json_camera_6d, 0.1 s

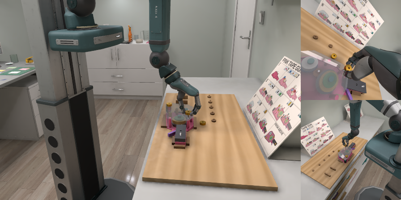R 151 44 976, 3 93 36, 91 12 -40, 18, tips 15 29 124, 24 62 126, 6 62 125. Base. Camera 493, -3 -93 -36
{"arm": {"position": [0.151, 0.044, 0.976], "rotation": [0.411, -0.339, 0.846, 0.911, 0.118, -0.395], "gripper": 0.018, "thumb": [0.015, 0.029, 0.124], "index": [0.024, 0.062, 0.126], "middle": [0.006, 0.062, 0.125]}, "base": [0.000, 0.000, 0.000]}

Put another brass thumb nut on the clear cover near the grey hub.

{"arm": {"position": [0.151, 0.048, 0.978], "rotation": [0.411, -0.339, 0.846, 0.911, 0.118, -0.395], "gripper": 0.003, "thumb": [0.016, 0.040, 0.121], "index": [0.023, 0.055, 0.123], "middle": [0.006, 0.058, 0.124]}, "base": [0.000, 0.000, 0.000]}
